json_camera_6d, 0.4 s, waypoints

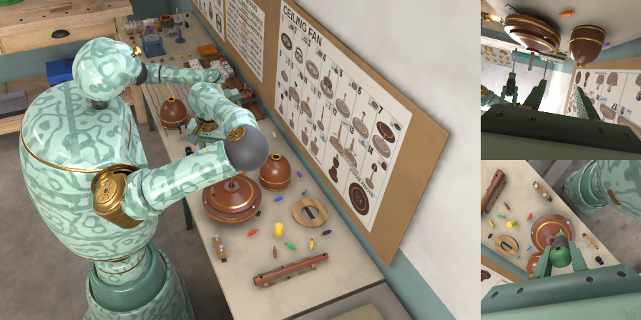R -86 -10 1215, 1 72 69, -98 -12 14, 31. L -13 -139 1465, 43 81 -40, 89 -32 32, 55. Base. Camera 1103, -1 -72 -70
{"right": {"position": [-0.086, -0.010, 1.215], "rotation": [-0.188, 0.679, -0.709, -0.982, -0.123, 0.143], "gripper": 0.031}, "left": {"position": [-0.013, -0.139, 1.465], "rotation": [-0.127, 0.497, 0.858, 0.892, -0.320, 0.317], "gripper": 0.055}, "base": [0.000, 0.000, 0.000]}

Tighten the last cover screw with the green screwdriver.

{"right": {"position": [-0.057, -0.009, 1.210], "rotation": [0.623, 0.532, -0.573, -0.782, 0.437, -0.444], "gripper": 0.021}, "left": {"position": [-0.013, -0.138, 1.466], "rotation": [-0.127, 0.498, 0.858, 0.893, -0.320, 0.318], "gripper": 0.055}, "base": [0.000, 0.000, 0.000]}
